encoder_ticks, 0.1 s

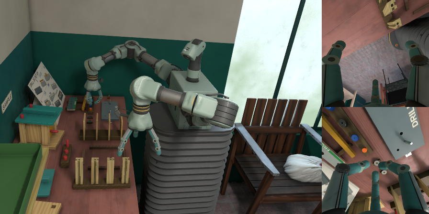R joints 113 51 -122 94 130 -90 -50, 512 -345 96, -1 0 -100, -40 91 1, 21, tips 0 -23 145, 14 8 143, -14 8 143. L joints -5 118 22 112 -96 115 -98, 339 419 288, 0 0 -100, 0 -100 0, 142, tips 0 82 147, 71 -41 147, -71 -41 147. Torso joints 310. Base. Camera 502 1395 946, -21 -87 -44, -98 18 10
3330,2632,663,3116,3532,1020,1477,21,0,-23,145,14,8,143,-14,8,143,1995,3389,2301,3322,956,3352,931,142,0,82,147,71,-41,147,-71,-41,147,310,0,0,2048

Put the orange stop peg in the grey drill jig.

3277,2656,683,3054,3501,1032,1373,39,0,-27,147,24,14,147,-24,14,147,1995,3389,2300,3322,956,3352,931,142,0,82,147,71,-41,147,-71,-41,147,310,0,0,2048
